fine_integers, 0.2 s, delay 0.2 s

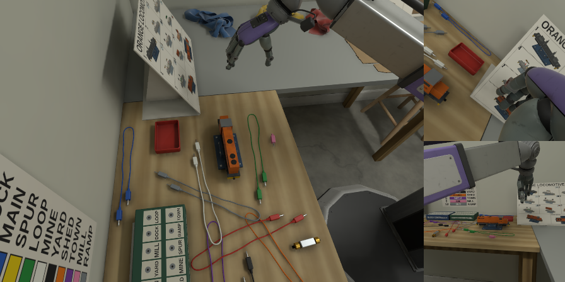R 622 -407 185, 0 0 -100, 100 0 0, 91, tips 15 -10 122, 19 103 119, 4 89 124, -13 95 122, -28 98 100. Base. Camera 804 128 625, -8 -55 -83, -99 14 0
62248,-40738,18506,-22205,-22205,3,9147,1493,-1009,12193,1937,10340,11893,377,8938,12355,-1261,9535,12194,-2826,9781,10044,0,0,0

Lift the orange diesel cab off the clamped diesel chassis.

62249,-40741,18535,-22205,-22206,6,6588,1481,-970,12205,1586,10339,11903,577,3837,9255,-933,3179,8019,-1904,3427,7489,0,0,0
